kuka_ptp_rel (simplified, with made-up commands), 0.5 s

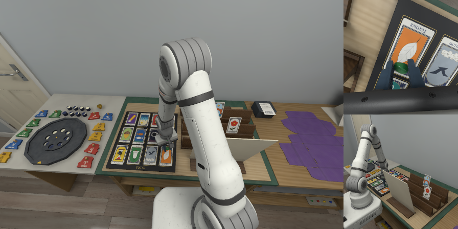R joints -27 36 128 0 21 3, 398 173 74, -8 -4 -100, -42 91 -1, 24. Torso joints 594. Base. Head 0 48. Camera 2 150 804, 67 0 -74, 0 -100 0

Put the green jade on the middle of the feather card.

PTP_REL {A1 -1.87, A2 0.41, A3 2.26, A4 1.73, A5 -3.01, A6 0.53}
GRIP(13.3)
